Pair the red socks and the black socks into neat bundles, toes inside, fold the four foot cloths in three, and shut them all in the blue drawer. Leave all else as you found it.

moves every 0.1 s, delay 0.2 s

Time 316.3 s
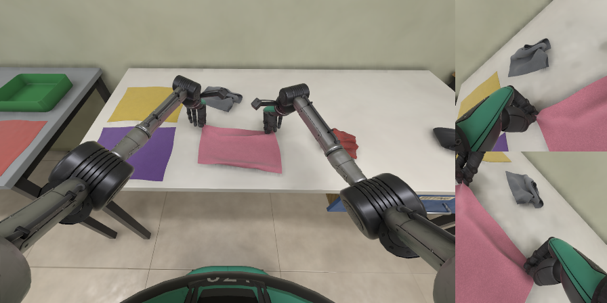C552 R540632380503598483483518597000t515546622i522549625m503551626r487547621l473549610e568582284 L474633386500598483500483402000t514453623i522449626m505454624r488453622l473451609e443572292 E500549

hold
R500500500
hold
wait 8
R500495498501500500500 L500495498501500500500
R500490495502500500500 L500491496502500500500
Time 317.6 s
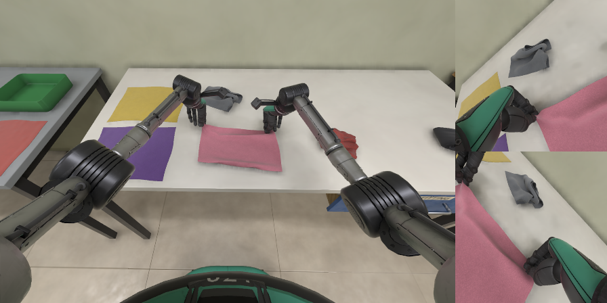C552 R540632379503598483483517597000t515546622i522549625m503551626r487547621l473549610e568582284 L474633386500599483500483401000t514453623i522449626m505454624r488453622l473451609e443572292 E500549

R500487492503500500500 L500488493503500500500
R500486491504500500500 L499487491503500500500
R500485490504500501500 L500486490503500500500
R500484489503500501500 L499485490504500500500
R500483488504500501500 L499484489505500500500
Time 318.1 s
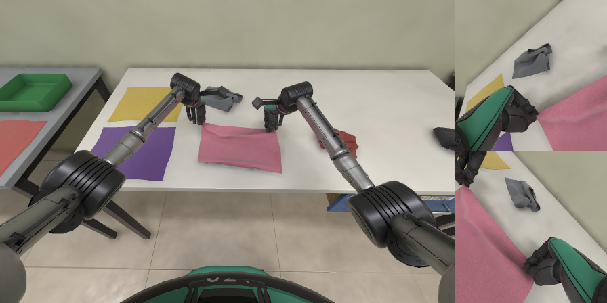C552 R540626376502599489483511598000t515546622i522549625m503551626r487547621l473549610e573585279 L474627383500599488500488401000t514453623i522449626m505454624r488453622l473451609e437577288 E500549

R499483487504500501500 L500484487504500500500
R500482485505500501500 L500483486504500500500
R500482484505500501500 L499483485505500500500e482506489
R500483482506500501500 L499484483506500500500
R499484481506500501500 L499484482507500500500
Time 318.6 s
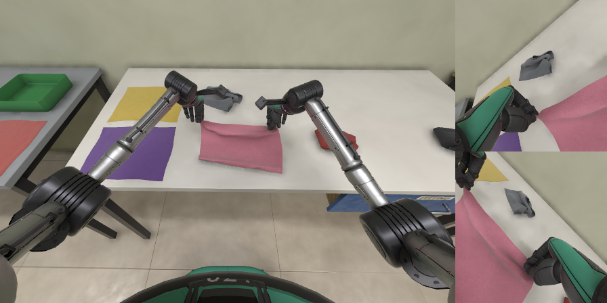C552 R540617369501600498483502598000t515546622i522549625m503551626r487547621l473549610e578589272 L474618377500600497501497400000t514453623i522449626m505454624r488453622l473451609e429581282 E500549

R499483479507500501500 L499484480507500500500
R499482477508500502500 L499484478508500500500
R499482476509500502500 L499484476509500500500
R499483474509500502500 L499484474509500500500
R499484473509499501500 L499485473509500500500
